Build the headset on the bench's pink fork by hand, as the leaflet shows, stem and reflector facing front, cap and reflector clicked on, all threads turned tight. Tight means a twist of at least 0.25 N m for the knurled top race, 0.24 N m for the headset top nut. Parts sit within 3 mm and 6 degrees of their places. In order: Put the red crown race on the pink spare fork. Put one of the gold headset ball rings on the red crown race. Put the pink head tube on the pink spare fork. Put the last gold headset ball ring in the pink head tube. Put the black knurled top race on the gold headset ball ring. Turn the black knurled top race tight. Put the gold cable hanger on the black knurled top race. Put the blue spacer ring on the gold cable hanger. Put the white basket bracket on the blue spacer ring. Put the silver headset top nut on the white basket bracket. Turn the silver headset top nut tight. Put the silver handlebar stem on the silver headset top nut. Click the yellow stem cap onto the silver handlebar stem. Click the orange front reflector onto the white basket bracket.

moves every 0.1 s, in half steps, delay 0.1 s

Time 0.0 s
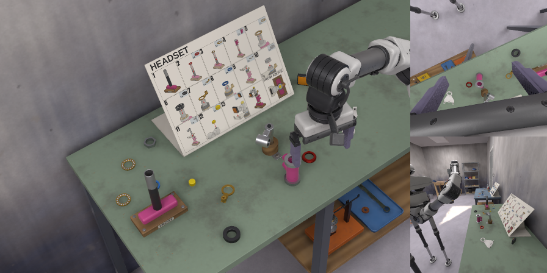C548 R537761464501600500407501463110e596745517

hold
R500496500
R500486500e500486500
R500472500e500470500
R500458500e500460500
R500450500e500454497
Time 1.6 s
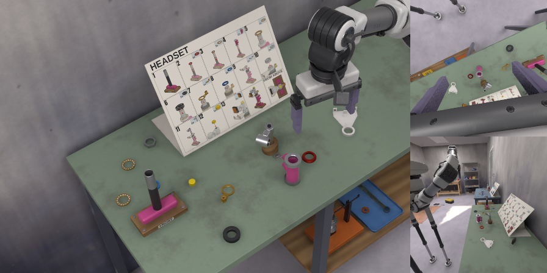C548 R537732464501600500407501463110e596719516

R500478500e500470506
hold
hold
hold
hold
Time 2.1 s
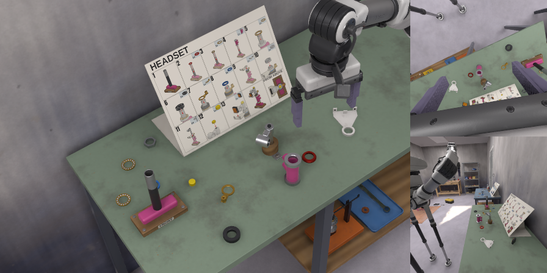C548 R537729464501600500407501463110e596713517

hold
B500501501
B502506508
B506515518
B509524528
B510531536
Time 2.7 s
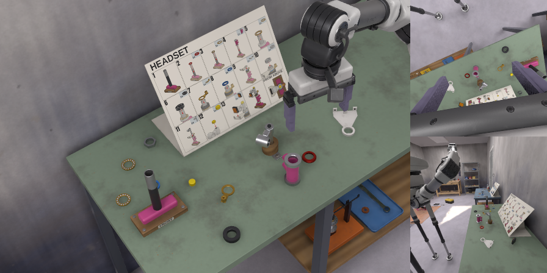C548 R531728460500600500408500460110e590713516

B511535540
B512535540
B511532538
B509527532
B506519523
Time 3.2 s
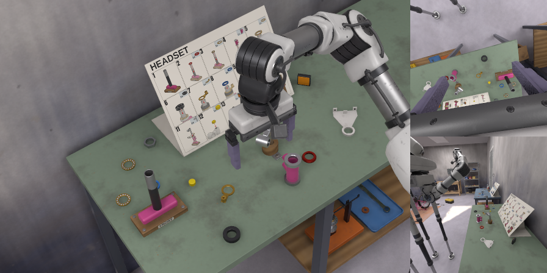C548 R503729440501600500415501447110e554713504

B503510511
hold
hold
hold
hold
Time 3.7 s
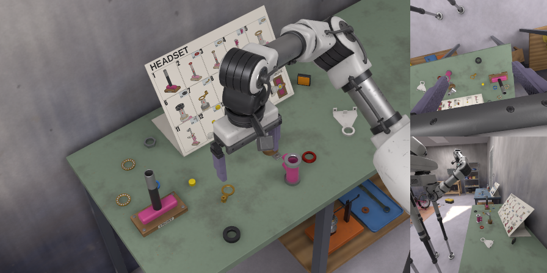C548 R498729436500600500417501444110e544713499

hold
hold
R503500503500502500460
R510500518496508499460
R521504536491516495460
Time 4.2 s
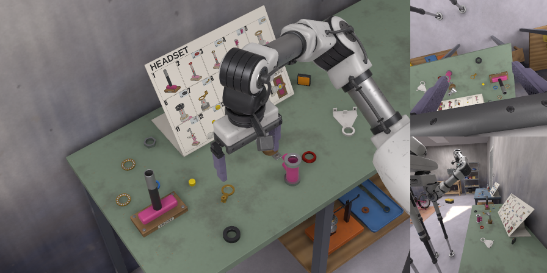C548 R498729436501600500416501446110e544713500

R534530560486526492500
R543556576481536491500
R545570583478540491468
R546576582479538494500e615562567
R543580579479536496500e630556554
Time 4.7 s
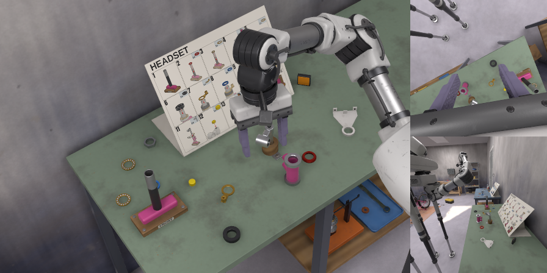C548 R508741455505598483404501472064e559726516

R543580579479536496500e637550538
R542580578479536496500e634554524
R541582579479536499500e624570515
R539582578479536502500
R536582578480536503500
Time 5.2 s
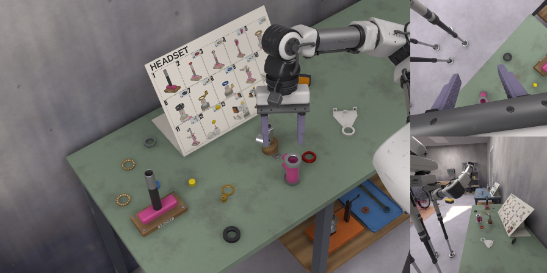C548 R519764476498593462400500507064e595742527

R536584578480536503500
R535586577482536505500
R535586577483536506500
R535586577482534508500
R535586577483534509500e573582451
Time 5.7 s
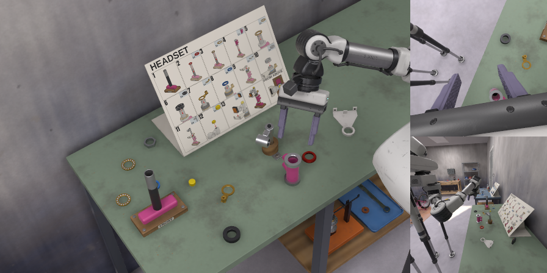C548 R528787498478583449408500540064e622769523

R534586578485534510500e563576447
R534588578485534510500e555574445
R532590577486534512500e541576445
R531590575486532512500e532572445
R531592573489532512500
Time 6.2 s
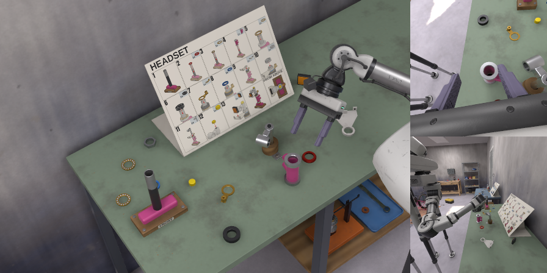C548 R537811519453571448426500567064e639791509

R530592570492530512500
R526590563492526512500
R518574545493518507500
R509552525497510503500
R503526511
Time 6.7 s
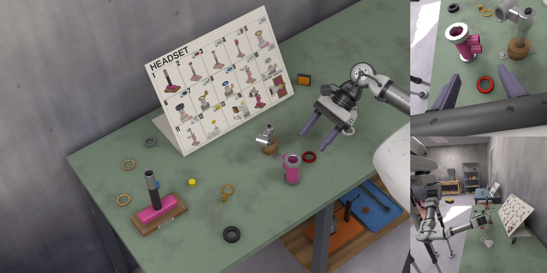C548 R543834535436562454443501582064e642807497

R500508503500502500500
hold
hold
R497514497
R494532495
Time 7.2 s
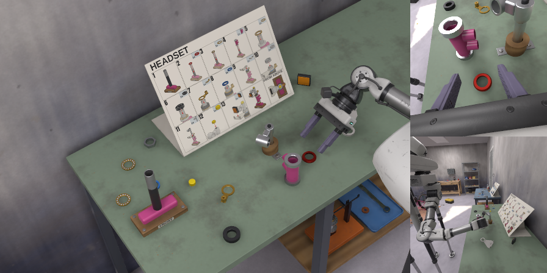C548 R543836536435561455444501583064e642809496

R493542493
R496544496
R496538496
R496528496
R497514497
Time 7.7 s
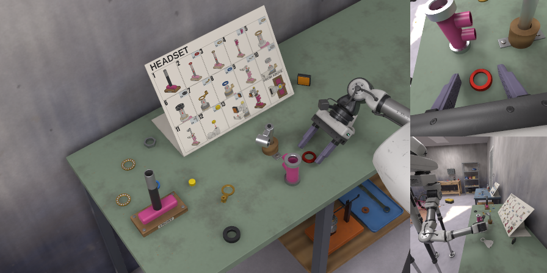C548 R541847534435561455444501583064e640813494

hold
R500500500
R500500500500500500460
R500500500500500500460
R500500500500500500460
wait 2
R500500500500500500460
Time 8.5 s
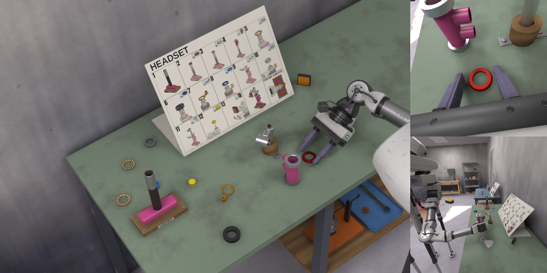C548 R541848534435561455444501583043e640814494

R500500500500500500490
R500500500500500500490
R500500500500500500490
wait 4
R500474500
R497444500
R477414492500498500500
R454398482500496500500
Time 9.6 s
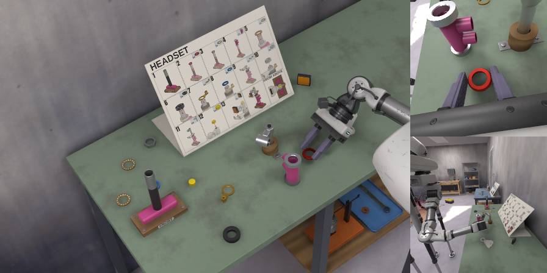C548 R541842534435562455444501583040e641812495

R430404472501494501500
R411416466500492503500
R398426462499490501500
R394434458500490500500
R391442458500490500500
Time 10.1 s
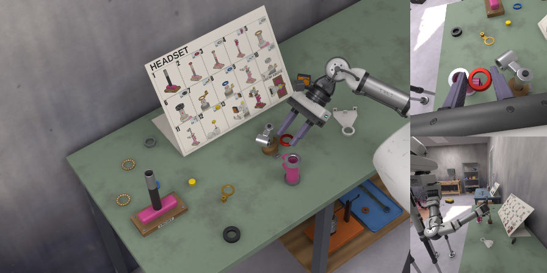C548 R521818526438562451438500579040e632802508

R390446457499492501500
R387452457499492501500
R387456457501490501500
R385458455501490501500
R384462457499490501500
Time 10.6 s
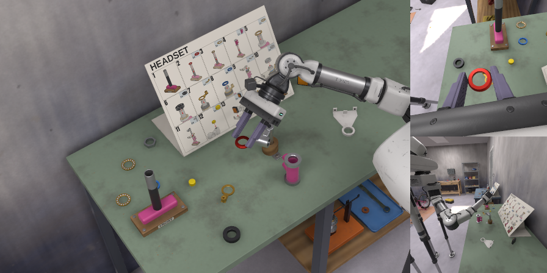C548 R494805514443562446432501573040e608792523

R383466456499490501500
R383470456501490501500
R381474454501490501500
R381480454500490500500
R383490456500490500500
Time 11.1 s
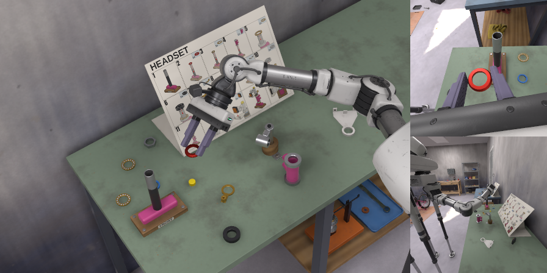C548 R459794500449562440424501565040e575782526

R390502460501490501500
R421520473501494501500
R456530486
R483524498500500500500
hold
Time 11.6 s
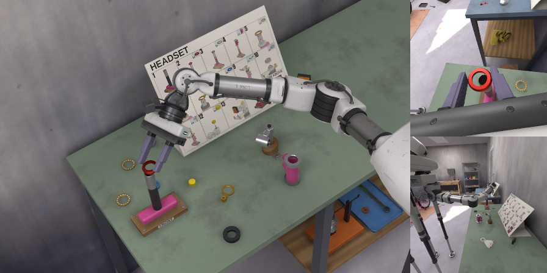C548 R435796490454562436419500559040e550778519

hold
hold
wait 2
R500500503
hold
hold
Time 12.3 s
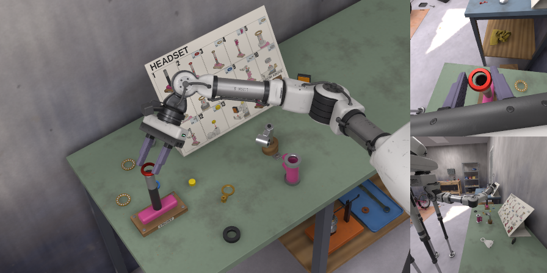C548 R435797490454562436419501559040e549779519

hold
R499510499
R497522500
R497530500
R499536499
R500554500
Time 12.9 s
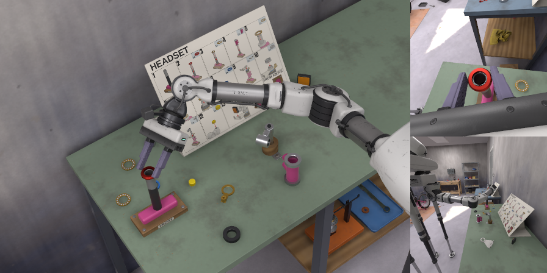C548 R434801490454562436419500559040e549781519

R501566501
R501574501
R500574500
R500574500
R500572500
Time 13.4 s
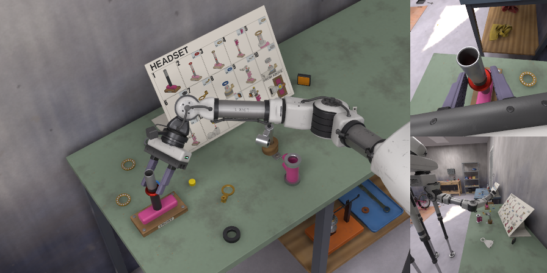C548 R434820490454562436419501559040e550789517

R500568500
R500564500
R501548501
R500530500
R500514500
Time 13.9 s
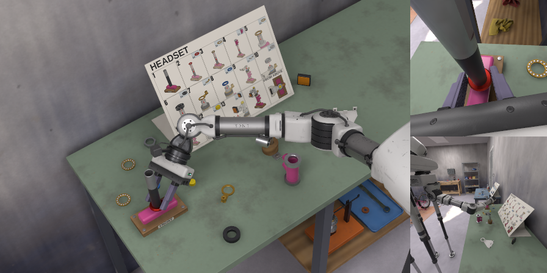C548 R434836490454562436419501559040e550797513

hold
hold
R500502500500500500518
hold
hold
hold
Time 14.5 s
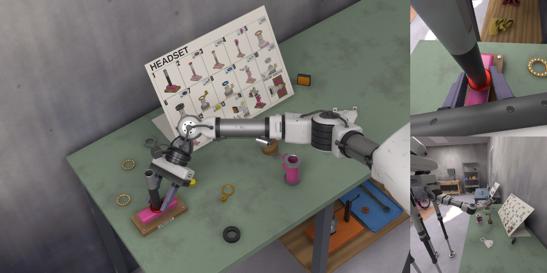C548 R434837490454562436419500559040e550798513

hold
hold
hold
hold
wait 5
R510486512
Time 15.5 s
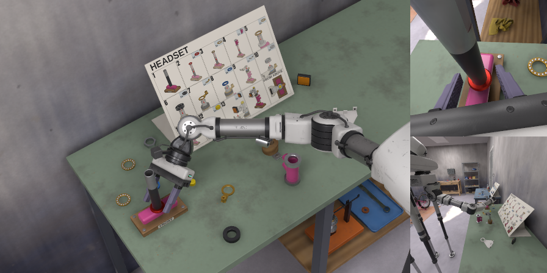C548 R434837490454562436419500559058e550798513

R522470529
R531458543
R534452548500502500507
R518450545500508500500
R494452541500522500500
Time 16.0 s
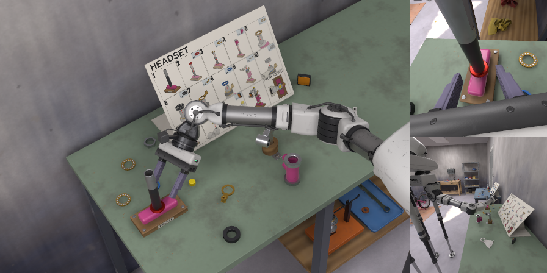C548 R439831497454562436419500559058e555795517

R459458558500550500500
R432466579500576500500
R425482586500586500500
R428498586500586500500
R433516580501580501500
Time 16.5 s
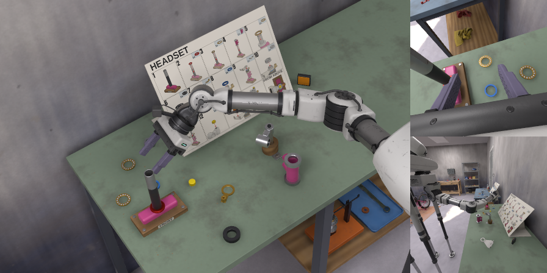C548 R428820516429563468459501591065e559787521

R440532575501574501500e453472489
R446548570500568503500
R455572557501558501500
R470586541501542501500
R484574523501524501500
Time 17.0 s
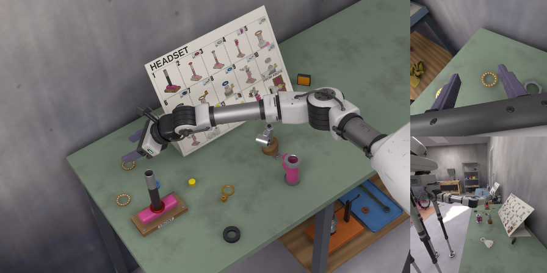C548 R412830535424562518524500597065e546783516

R495552509
R500526503501504499500
hold
hold
hold
